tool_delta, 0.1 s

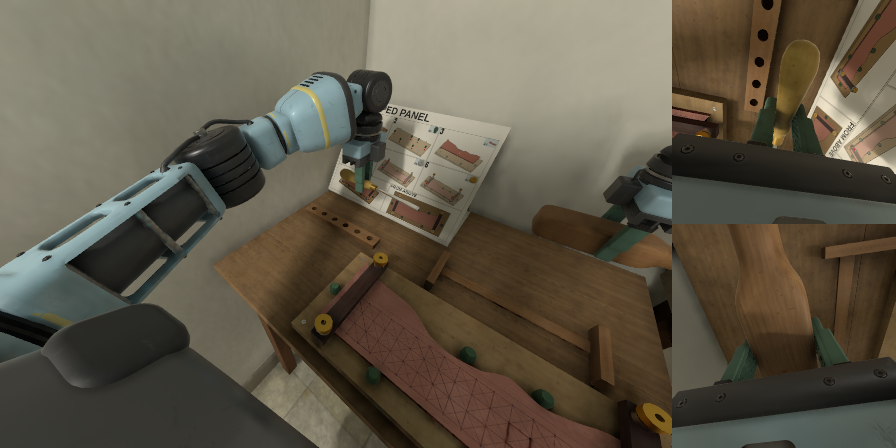R 478 289 280, 0 100 0, -56 0 -83, 57. L 69 303 495, 3 100 -3, 63 0 77, 19. Base. Head 29 41. Camera 1232, 0 66 75, 100 0 0

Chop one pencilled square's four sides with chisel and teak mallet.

R501501498500500500490 L499499499500500500481 B529512499 E500500
